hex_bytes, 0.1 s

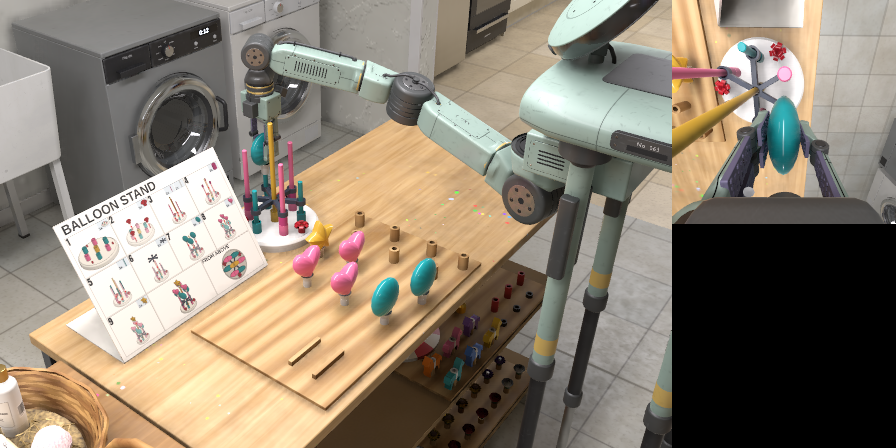R -181 874 1703, 0 100 0, -79 0 62, 36. Base. Camera 1068, 0 54 84, 100 1 0

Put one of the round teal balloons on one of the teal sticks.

8008008008008008008BD800800800
